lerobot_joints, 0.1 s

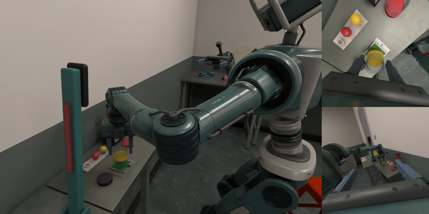R joints 24 20 7 130 -74 85 -25, 346 -98 1163, 5 100 -7, 100 -5 -1, 110. L joints 42 74 -46 100 -102 89 -22, 415 431 896, 0 0 -100, -68 -73 0, 61. Torso joints 402. Base. Camera -34 788 1301, 56 -74 -38, -79 -62 4
{"right_j1.pos": 23.8, "right_j2.pos": 20.0, "right_j3.pos": 7.1, "right_j4.pos": 129.6, "right_j5.pos": -74.4, "right_j6.pos": 85.0, "right_j7.pos": -25.3, "right_grip.pos": 100, "left_j1.pos": 42.1, "left_j2.pos": 73.7, "left_j3.pos": -46.1, "left_j4.pos": 99.9, "left_j5.pos": -102.4, "left_j6.pos": 89.3, "left_j7.pos": -21.6, "left_grip.pos": 56, "t1.pos": 402.1, "forward.pos": 0.0, "left.pos": 0.0, "turn_left.pos": 0.0}

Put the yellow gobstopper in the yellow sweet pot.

{"right_j1.pos": 23.7, "right_j2.pos": 20.0, "right_j3.pos": 7.1, "right_j4.pos": 129.7, "right_j5.pos": -74.4, "right_j6.pos": 85.0, "right_j7.pos": -25.3, "right_grip.pos": 100, "left_j1.pos": 43.0, "left_j2.pos": 74.4, "left_j3.pos": -45.2, "left_j4.pos": 101.0, "left_j5.pos": -101.7, "left_j6.pos": 90.6, "left_j7.pos": -18.9, "left_grip.pos": 56, "t1.pos": 402.2, "forward.pos": 0.0, "left.pos": 0.0, "turn_left.pos": 0.0}
